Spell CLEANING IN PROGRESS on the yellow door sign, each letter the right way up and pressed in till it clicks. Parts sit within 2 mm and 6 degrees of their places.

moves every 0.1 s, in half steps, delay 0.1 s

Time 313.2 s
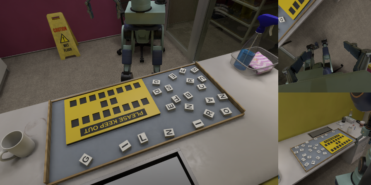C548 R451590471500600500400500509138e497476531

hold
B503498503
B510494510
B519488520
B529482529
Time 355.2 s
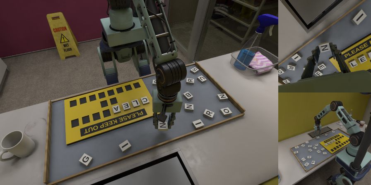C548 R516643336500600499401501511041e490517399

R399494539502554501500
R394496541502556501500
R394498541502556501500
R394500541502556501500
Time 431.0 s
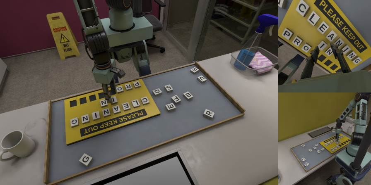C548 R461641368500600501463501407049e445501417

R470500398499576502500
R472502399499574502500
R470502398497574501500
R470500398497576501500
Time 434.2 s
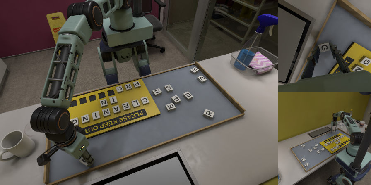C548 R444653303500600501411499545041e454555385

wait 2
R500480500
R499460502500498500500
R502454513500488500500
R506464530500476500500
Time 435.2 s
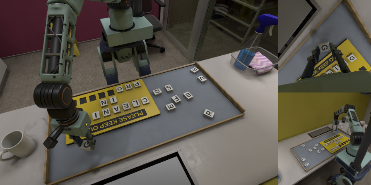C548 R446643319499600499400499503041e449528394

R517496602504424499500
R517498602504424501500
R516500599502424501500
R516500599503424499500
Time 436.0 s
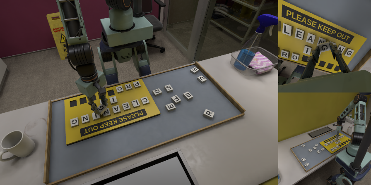C548 R452642363499600500458500409041e441504416

R516500599502424501500
R515502596502424501500
R514504588503432499500
R512508574503444499500
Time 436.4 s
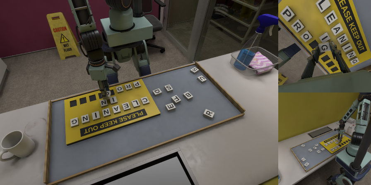C548 R455643384499600500513500401041e439497425

R507518551503460499500
R506524532502476501500
R503526516502488501500
R501522504
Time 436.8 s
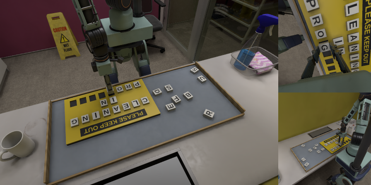C548 R456647392499600501534501406041e440497425

R500514500
hold
hold
R500504500
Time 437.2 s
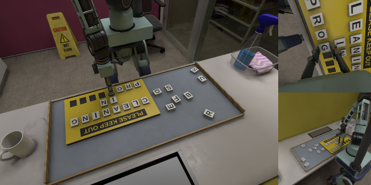C548 R456649392499600501535501406041e440499423

R498510499
R498514499
R500518500
R500522500
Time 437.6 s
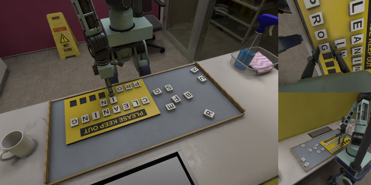C548 R456651392499600501534501406041e440500421

R499526502
R499530502
hold
R499518502
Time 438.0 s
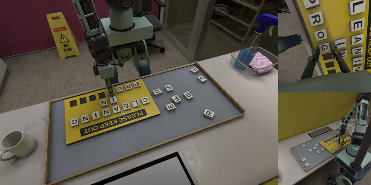C548 R456652392499600500534500406041e441500419

R500504500
R500500500
hold
hold
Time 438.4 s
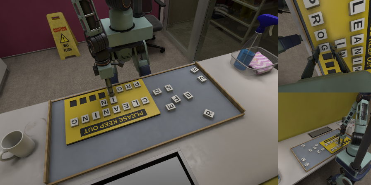C548 R456652392499600500534500406041e441500420

R500500500502500501510
R500500500502500501508
hold
hold
R500498500
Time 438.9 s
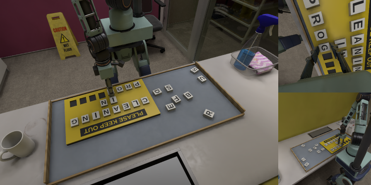C548 R456652392499600501534501406049e441500420

R500484500
R503468499500502500500
R517460495498512499500
R538462488500524500500
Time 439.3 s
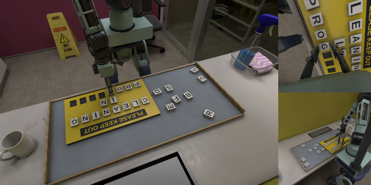C548 R456648392498600501534501406049e441498423

R566472481501538498500
R588484472501552498500
R606490465500562500500e569500467
R616494465500568500500
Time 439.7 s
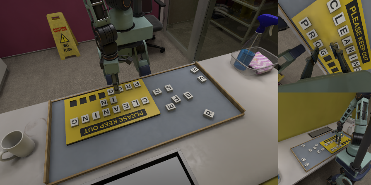C548 R473641387499600501500501400049e454495422

R621498464500572500500
R622500462500572500500
R623500463500574500500
R619500464498572499500
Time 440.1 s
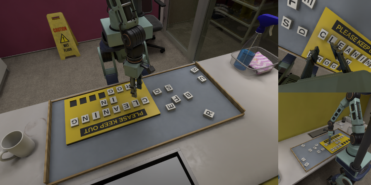C548 R500641379498600501448500415049e473498414

R619500464498572499500
R619500464499570497500
R622502462499572497500
R620502462498572499500
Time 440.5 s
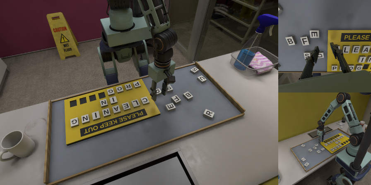C548 R523641372499600501414500449049e487502412

R622502462498572499500e582542491
R620502462498572499500e577548493
R615504462498572499500
R617506463498572499500
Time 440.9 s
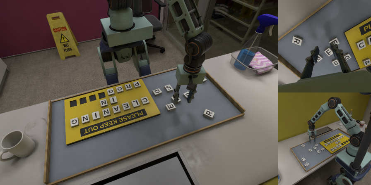C548 R553641363499600501400499508049e511515410

R608508466498564499500
R591512471498554499500
R562524480498538499500
R539534486499524497500
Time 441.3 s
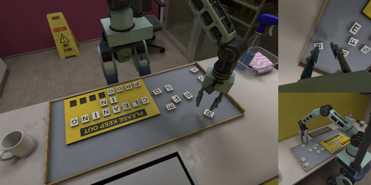C548 R575643357499600501414498551049e525529410

R516530491499512497500
R504518495
R500508500
hold
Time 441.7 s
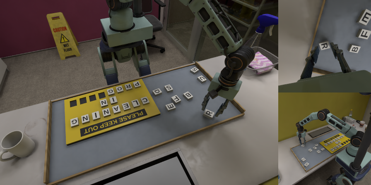C548 R579649356500600501418499558049e527534409

R498500499
hold
hold
hold
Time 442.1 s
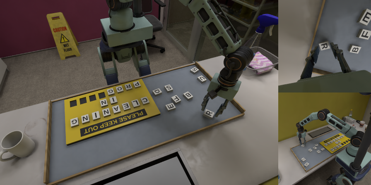C548 R579649356500600501418499557049e526534409

R500514500
R500526500
R500526500
R500514500
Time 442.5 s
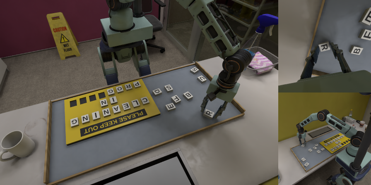C548 R579653356500600501418499557049e527536408

hold
hold
R500500500500500500481
hold
hold
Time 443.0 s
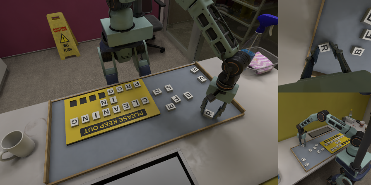C548 R579653356500600501418500557045e527537408

hold
hold
hold
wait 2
R498480499
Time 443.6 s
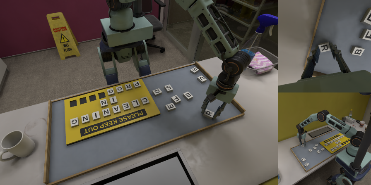C548 R579653356500600501418500557041e527537408

R496460501500498500500
R482454504500490500500
R462466510500478500500
R437476516500466500500
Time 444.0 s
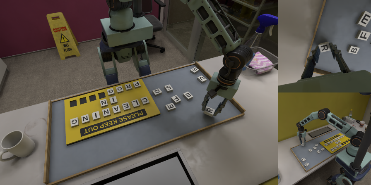C548 R577647356500600500416500555041e525531409

R414484522500452500500
R397490527502442501500
R386494529501438503500
R381496530501436503500e415448495
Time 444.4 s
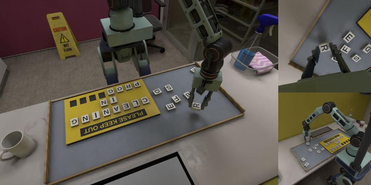C548 R559643360500600500403500523041e513517410

R381498530502434501500e413456495
R381498530502436501500e415462500
R380498532502436501500
R379498531502434501500
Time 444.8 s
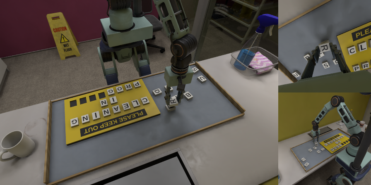C548 R533643366500600500403500475041e494506409

R384500529502436501500
R384500529501436503500
R381500530501434503500
R379500529502434501500
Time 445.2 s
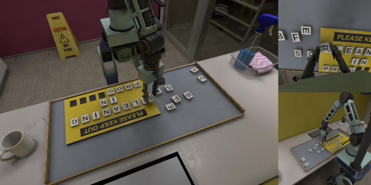C548 R503642374500600500432500427041e471499413

R381500530502436501500
R381498530500436500500
R379500529500434500500
R379502529499434502500
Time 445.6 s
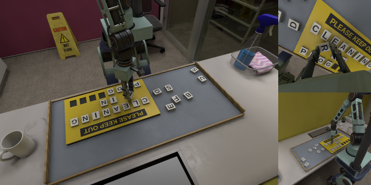C548 R476642380500600501475500403041e451497419

R384502529501436503500
R393504526501442503500
R409508523500452500500
R437516516500466500500
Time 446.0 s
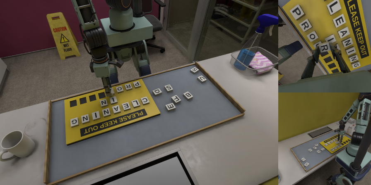C548 R452643386499600501520501402041e435498428

R461522509499478502500
R482524504501490503500
R497522501
R500514500
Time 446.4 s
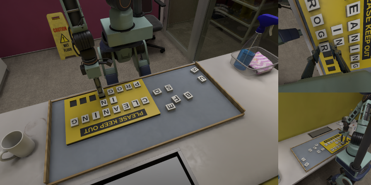C548 R444648388499600501534501406041e431501426

hold
hold
R502504501
R503510499
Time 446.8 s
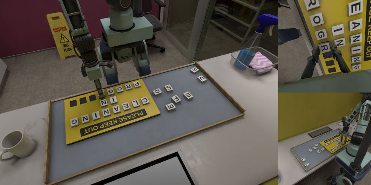C548 R444649388499600501534501406041e431501425

R501514498
R500516500
R500522500
R500528500
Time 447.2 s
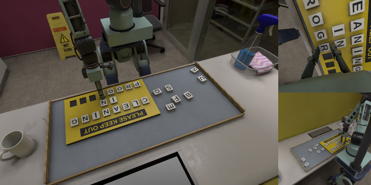C548 R445652388499600501534501406041e431503423

R500532500
hold
R500518500
R500504500e492504504
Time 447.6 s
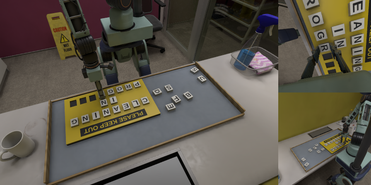C548 R445652388499600500534501406041e432503423

R500500500
hold
hold
R500500500502500501510
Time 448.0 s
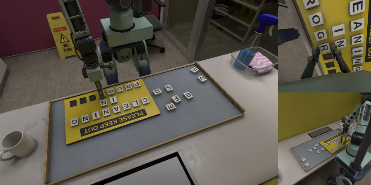C548 R445652388499600500534501406041e431503424

R500500500502500501508
hold
hold
R500498500
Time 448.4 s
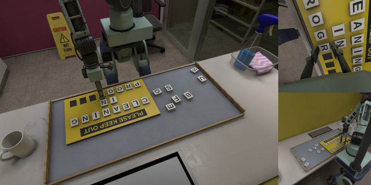C548 R445652388499600501534501406049e431503423

R500484500
R503468499
R518462496498508499500
R537464492500518500500
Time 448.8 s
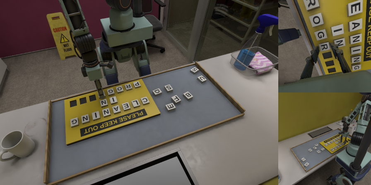C548 R445648388499600501534501406049e431501426

R561472483500530500500
R583482476500542500500
R600492474501550498500
R610496471501554498500
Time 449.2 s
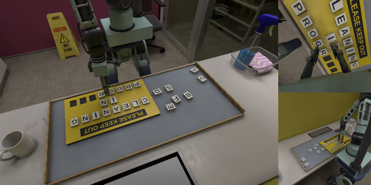C548 R460642384499600501507501400049e444496423

R614498471500558500500
R616498471500558500500
R614500472500558500500
R613500470498558499500
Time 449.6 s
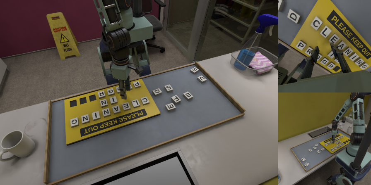C548 R485641378499600501465500406049e463497416

R614502471498558499500
R614502471498558499500e572520477
R613502470499558497500e569524478
R613504470501556498500e574528482
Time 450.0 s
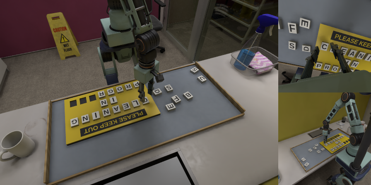C548 R508641372498600500432499427049e476500412

R603508473500552500500e573530486
R586514478498544499500
R560524485498532499500
R535534491498518499500
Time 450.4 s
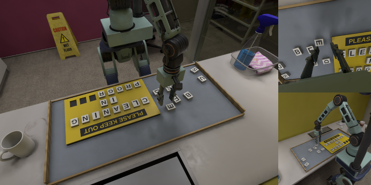C548 R532644366499600501408499461049e494509407

R515530495499508497500
R505518498
R500508500
hold
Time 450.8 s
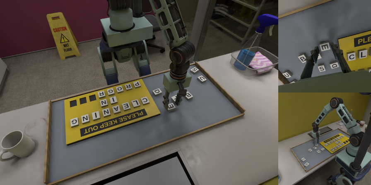C548 R535649365499600500406500467049e497512405

hold
hold
R500514500
R499528502
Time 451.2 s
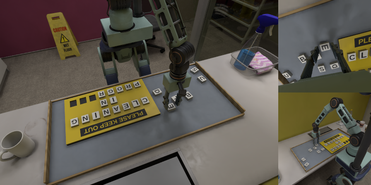C548 R535649365500600500406500466049e497512405

R499524502
R500512500
hold
R500502500
